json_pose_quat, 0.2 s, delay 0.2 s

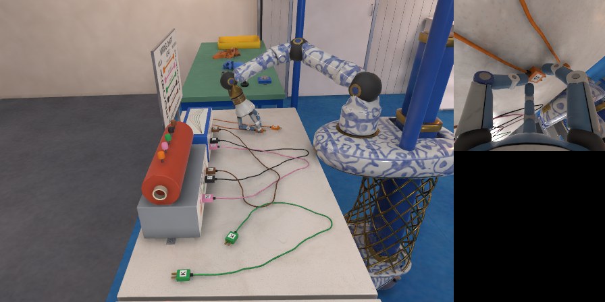R 447 -163 865, -45 5 -89, -89 4 45, 28, tips 0 -10 133, 28 16 147, -20 12 147. Base. Camera 540 1116 1500, 3 -86 -50, -100 -1 -4
{"arm": {"position": [0.447, -0.163, 0.865], "rotation": [0.150, 0.670, -0.704, -0.180], "gripper": 0.028, "thumb": [0.000, -0.010, 0.133], "index": [0.028, 0.016, 0.147], "middle": [-0.020, 0.012, 0.147]}, "base": [0.000, 0.000, 0.000]}

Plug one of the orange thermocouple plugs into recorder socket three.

{"arm": {"position": [0.447, -0.163, 0.862], "rotation": [0.149, 0.670, -0.705, -0.179], "gripper": 0.024, "index": [0.024, 0.014, 0.147], "middle": [-0.016, 0.009, 0.147]}}
